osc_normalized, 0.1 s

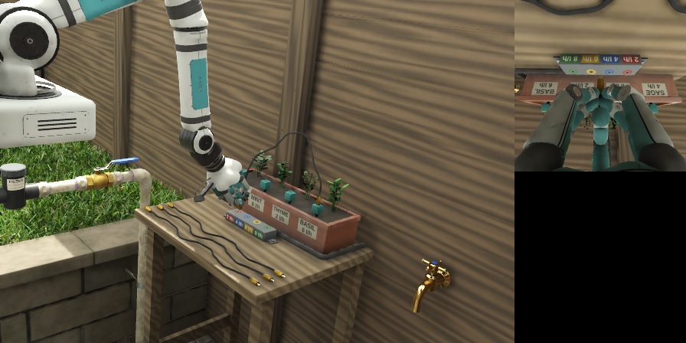R 642 -22 912, 67 0 -74, 60 60 54, 12, tips 0 -16 147, 16 -4 147, 4 3 142, 13 -17 93, -6 -6 142. Camera -270 -1042 1432, 65 69 -31, 75 -66 10

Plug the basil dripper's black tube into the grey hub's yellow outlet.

[0.031, -0.016, -0.015, 0.000, 0.000, 0.000, 0.80, 0.000, 0.000, 0.000, 0.000, 0.000, 0.000, 0.000, 0.000, 0.000, 0.000, 0.000, 0.000, 0.000, 0.000, 0.000]
